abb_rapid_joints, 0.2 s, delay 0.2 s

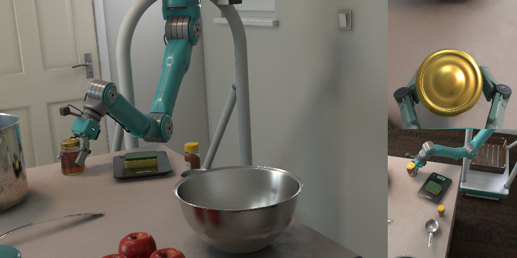R joints 48 37 89 -12 -89 -165, 791 -616 951, 24 -59 -77, -92 -39 0, 78. Camera 2477 -962 1436, -89 40 -24, 42 90 -7
MoveAbsJ [47.9,37.4,89.0,-12.3,-88.5,-164.6], vmax, fine, tool0;
g_MoveTo 78.2;

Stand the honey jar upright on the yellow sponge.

MoveAbsJ [47.9,37.7,89.3,-12.3,-89.1,-164.7], vmax, fine, tool0;
g_MoveTo 57.9;
